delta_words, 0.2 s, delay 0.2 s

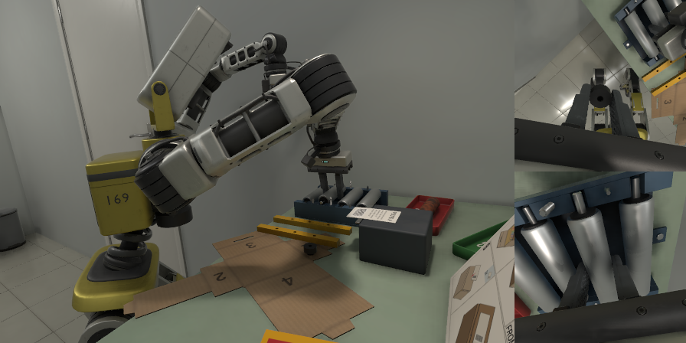R 190 251 773, 12 98 17, -82 0 58, 30. L 65 31 898, 0 100 0, 3 0 -100, 26. Base. Camera 301, -2 21 98, 100 9 0

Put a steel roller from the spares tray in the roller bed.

R down 10 close 8 L right 0 close 3 B500500500
